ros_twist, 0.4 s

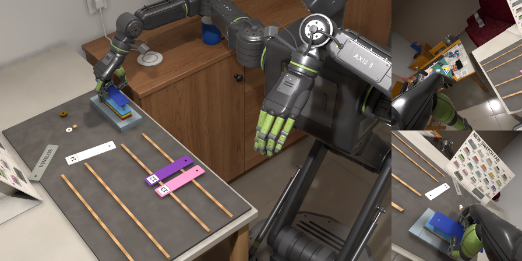R 290 -583 933, -2 -1 -100, 98 -18 -2, 19, tips 17 23 107, 17 68 108, 6 45 63, -10 43 56, -22 42 51. L 364 91 1190, 0 0 -100, -100 0 0, 96, tips 15 12 123, 21 -106 124, 4 -106 125, -13 -107 122, -28 -104 102. Base. Camera 1082 577 1945, -53 -54 -65, -67 74 -6

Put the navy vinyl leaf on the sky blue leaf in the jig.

right_twist: {linear: {x: 0.004, y: 0.000, z: -0.005}, angular: {x: 0.02, y: 0.00, z: -0.01}}
right_gripper: {position: 0.003}
right_thumb: {thumb_x: 0.000, thumb_y: 0.000, thumb_z: 0.000}
right_index: {index_x: 0.000, index_y: 0.000, index_z: 0.000}
right_middle: {middle_x: 0.000, middle_y: 0.000, middle_z: 0.000}
right_ring: {ring_x: 0.000, ring_y: 0.000, ring_z: 0.000}
right_little: {little_x: 0.000, little_y: 0.000, little_z: 0.000}
left_twist: {linear: {x: 0.000, y: 0.000, z: 0.000}, angular: {x: 0.00, y: 0.00, z: 0.00}}
left_gripper: {position: 0.096}
left_thumb: {thumb_x: 0.000, thumb_y: 0.000, thumb_z: 0.000}
left_index: {index_x: 0.000, index_y: 0.000, index_z: 0.000}
left_middle: {middle_x: 0.000, middle_y: 0.000, middle_z: 0.000}
left_ring: {ring_x: 0.000, ring_y: 0.000, ring_z: 0.000}
left_little: {little_x: 0.000, little_y: 0.000, little_z: 0.000}
cmd_vel: {linear: {x: 0.000, y: 0.000}, angular: {z: 0.000}}
